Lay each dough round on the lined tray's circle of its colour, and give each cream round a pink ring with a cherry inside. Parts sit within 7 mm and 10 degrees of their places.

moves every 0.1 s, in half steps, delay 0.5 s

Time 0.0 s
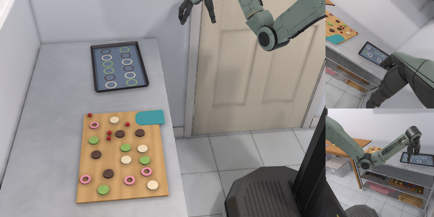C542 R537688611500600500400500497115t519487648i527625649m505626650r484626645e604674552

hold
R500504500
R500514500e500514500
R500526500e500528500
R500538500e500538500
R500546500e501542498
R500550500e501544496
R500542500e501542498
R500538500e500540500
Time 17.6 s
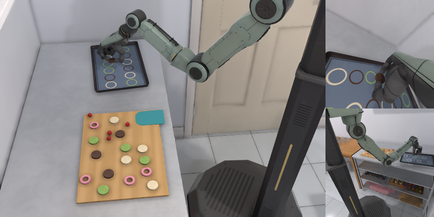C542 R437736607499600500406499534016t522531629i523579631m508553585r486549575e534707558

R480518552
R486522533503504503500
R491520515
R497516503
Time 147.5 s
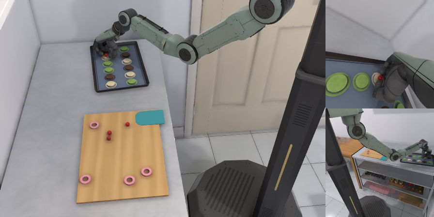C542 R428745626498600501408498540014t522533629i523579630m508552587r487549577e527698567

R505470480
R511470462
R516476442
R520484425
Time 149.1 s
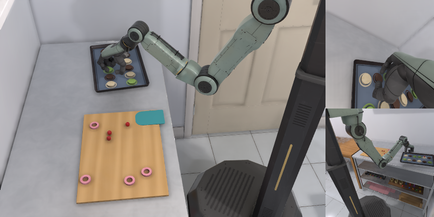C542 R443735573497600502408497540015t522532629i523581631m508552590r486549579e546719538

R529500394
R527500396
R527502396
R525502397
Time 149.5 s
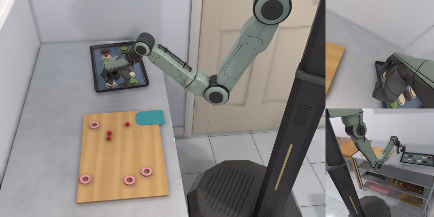C542 R450736549497600501408497540015t522532629i523581631m508552590r486549579e554723529

R526504407
R522504422
R516508440
R510512456
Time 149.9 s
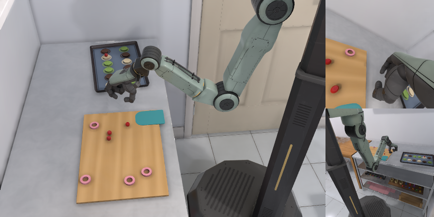C542 R456735526497600501408497540015t522532629i523581631m508552590r486549579e560725522

R506514474
R503512487
hold
R500502500
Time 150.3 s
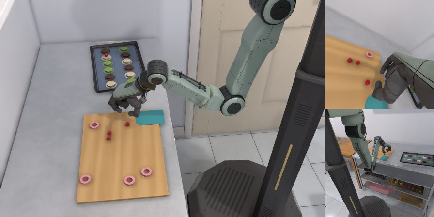C542 R462737508497600501408497540015t522532629i523581631m508552590r486549579e563725518

hold
hold
R500518500
R500536500
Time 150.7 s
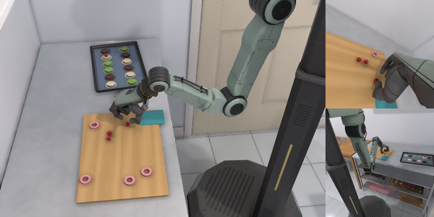C542 R462739504498600501408498540015t522532629i523581631m508552590r486549579e565726517

R502534501
R502520501
R500510500
hold
Rt501499500i500501500
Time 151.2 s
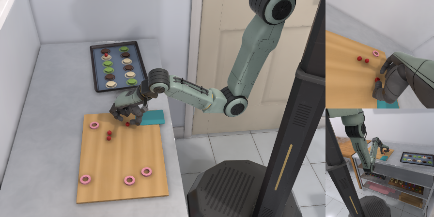C542 R462743504498600501408498539015t522532629i523581631m508552590r486549579e566726518

Rt500502500i500498500
Rt500505500i500495500
hold
Ri500496500
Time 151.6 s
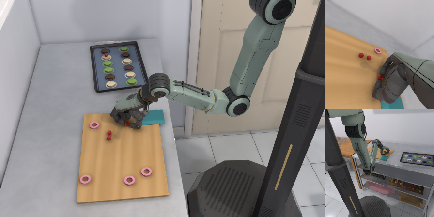C542 R463746504498600501408498540015t522532629i523580630m508552590r486549579e568726518

Ri500496500
Rt500501500i500496500
Rt500502500i500496500
Rt500503500i500496500
Ri500496501
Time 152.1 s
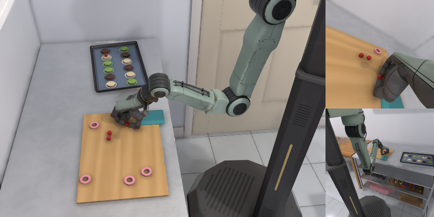C542 R463746504498600501408498539009t522536628i524576630m508552590r486549579e568726518

Rt501499500i500500499m500500499r500500499
Ri500501500m500500497r500500498
R502498500m500500497r500500497
R500492500t500501500i500498500m500500497
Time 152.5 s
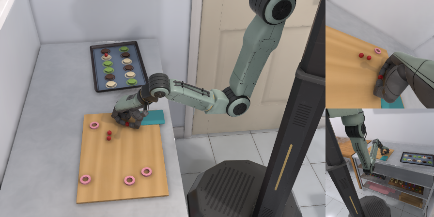C542 R463746504498600501408498539004t522538628i524571630m508552590r486549579e568726518

R500482500t500502500r500500498
R499472504
R499468519m500500499
R499466535
R496470559
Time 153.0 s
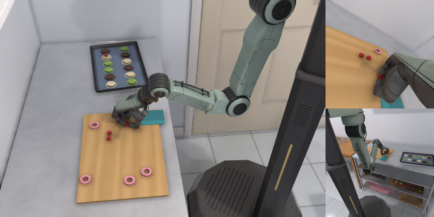C542 R463745504498600501408498539005t523537628i524572630m508552587r486549577e567726518

R495480578
R493492595
R493496603
R494498607
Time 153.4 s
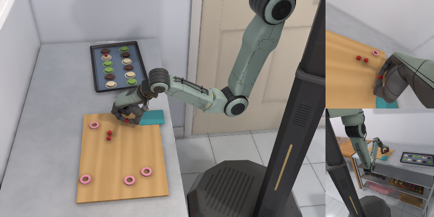C542 R462739507498600501408498539004t522538629i524570630m508552585r487549576e565726518

R495500609
R493500609
R492500607
R492500607502500501500
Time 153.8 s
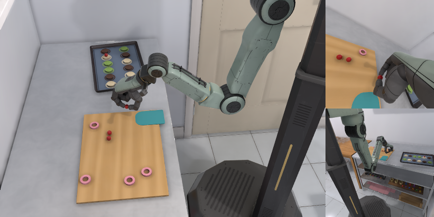C542 R461736526498600500408498539004t522538629i524570630m508552585r487549576e564726523

R494500607
R494500607
R495500609
R493498609
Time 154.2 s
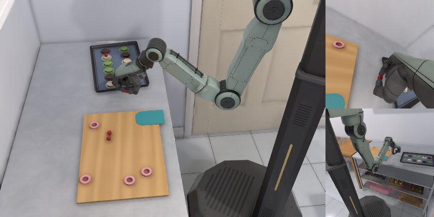C542 R459736550498600500408498539004t522538629i524570630m508552585r487549576e560725529

R492498607
R494500607
R494502605
R495502594
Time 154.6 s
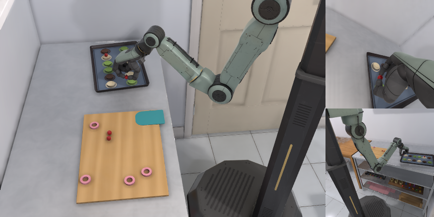C542 R457736574498600501408498539004t522538629i524570630m508552585r487549576e555722538

R495504580
R497510561
R496514542
R498514523
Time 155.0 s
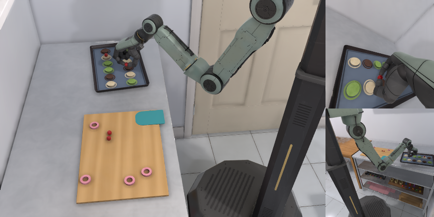C542 R456736599498600500408498539004t522538629i524570630m508552585r487549576e549718549

R499512511
hold
R500502500
hold
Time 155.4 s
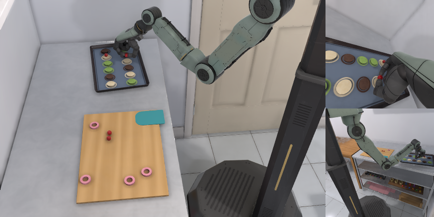C542 R455737615498600501408498539004t522538629i524570630m508552585r487549576e546714557

hold
R500516498
R500528498
R500526500
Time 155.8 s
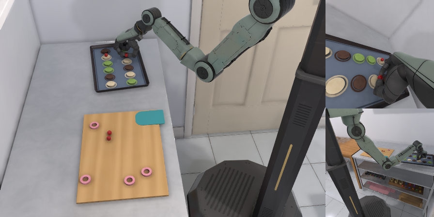C542 R454739618498600501408497539004t522538629i524570630m508552585r487549576e546714557

R500516500i500499500
Rt500501500i500499500
R500502500t500499500i500501500
hold
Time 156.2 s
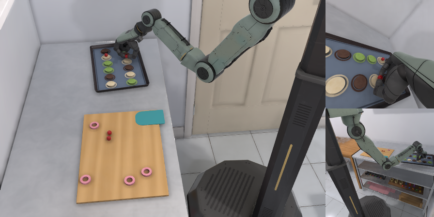C542 R454743617498600501408498539004t522538629i524570630m508552585r487549576e547715557

Rt500499500i500501500
Rt500498500i500501500
Rt500496500i499503500
Rt500495500i499507500m500500501r500500501
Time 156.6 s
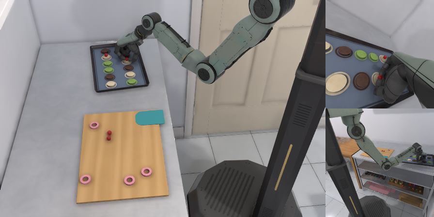C542 R454745617498600501408497539005t522538629i524571631m508552585r487549576e547715556

Rt500498500m500500503r500500503
Rm500500504r500500503
Rr500500503
R500496500
R500490500
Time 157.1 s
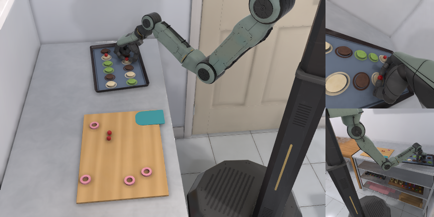C542 R454745617497600501408497539011t522534629i524575631m508552585r487549576e547715556

R500480498m500500501
R500474494t500499500i500502500
R499470480t500498500
R497470464
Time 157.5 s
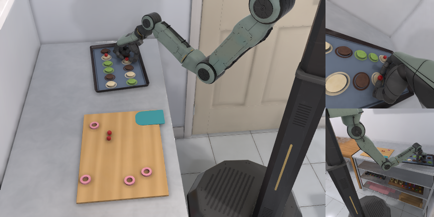C542 R454745617498600501408497539013t522533629i523579631m508552589r487548579e547715556

R495476441
R494484421
R493494407
R493498399
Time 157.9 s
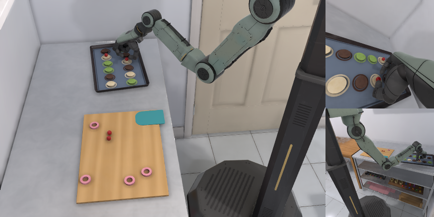C542 R454739615497600501408497539015t522533629i523580631m508552590r486548580e547715556

R492500395
R491500393
R491500393
R491500393
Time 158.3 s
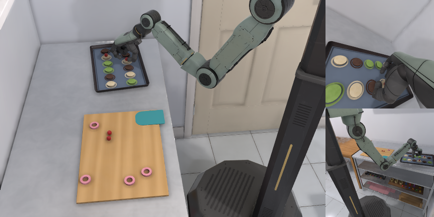C542 R453736599497600502408497539016t522532629i523581631m508552590r486548580e548718548

R492502395
R492500395
R491500393
R491500393
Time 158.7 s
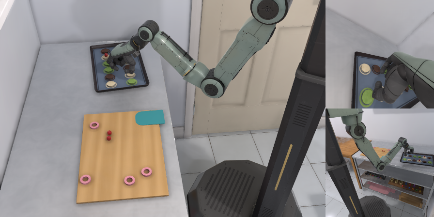C542 R451735575497600502408497539016t522532629i523581631m508552590r486548580e552721537

R492502395
R492500395
R492500395
R491500393
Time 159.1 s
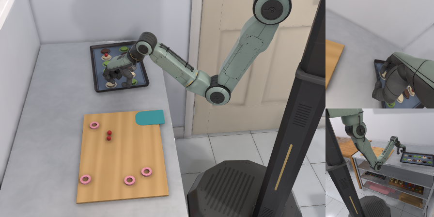C542 R450735554497600502408497539016t522532629i523581631m508552590r486548580e554723531

R491500393
R492500397
R493502407
R494506421
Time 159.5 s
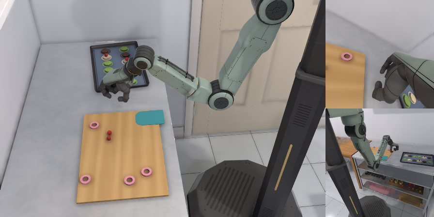C542 R448735527497600502408497540016t522532629i523581631m508552590r486548580e553723522

R495508439
R497510455498498500500
R497512474
R499512488
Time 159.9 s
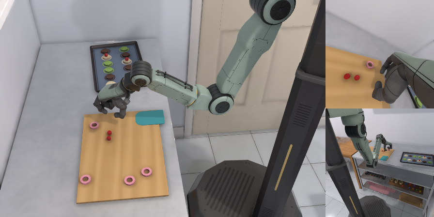C542 R447736504497600502408497539016t522532629i523581631m508552590r486548580e550721514

hold
hold
hold
hold
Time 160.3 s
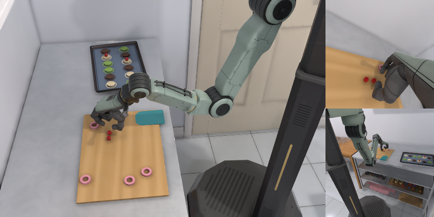C542 R446738493497600501408497539016t522532629i523581631m508552590r486548580e549721511

R500520500
R500538502
R500534502
R498520500500500500500
R500510500
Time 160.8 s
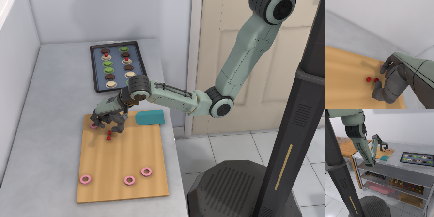C542 R446739493497600501408497539016t522532629i523581631m508552590r486548580e550721511

hold
hold
Rt500502500i500499500
Rt500505500i500495500
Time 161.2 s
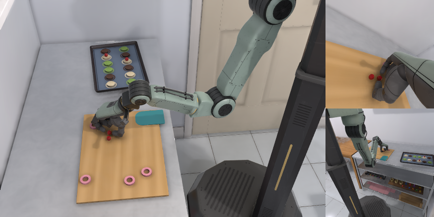C542 R446745493498600501408497539016t522532629i523581631m508552590r486548580e552722512

hold
Ri500496500
Ri500496500
Ri500496501
Rt500502501i500496501
Rt500503501i500496501
